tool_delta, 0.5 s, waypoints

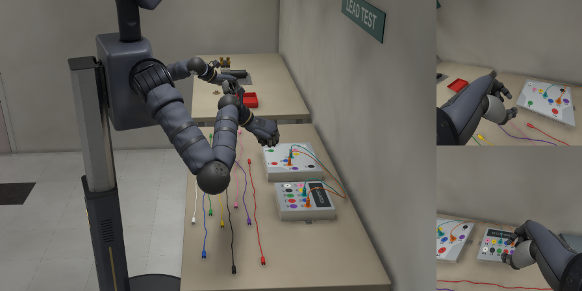R 156 747 1576, 16 92 36, 97 -7 -25, 11, tips 15 29 125, 15 65 125, 6 44 74, -10 40 66, -21 39 59. L 59 725 1960, 41 88 -24, -71 14 -70, 11, tips 15 -28 124, 15 -65 125, 6 -43 75, -10 -40 66, -21 -39 60. Base. Camera 1008, -1 43 90, 100 2 0

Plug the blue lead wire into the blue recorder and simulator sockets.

R342462572489446495501t500500500i500500500m500500500r500500499l499500500 L500500500500500500501t500499500i499501500m500500500r500500500l500500500
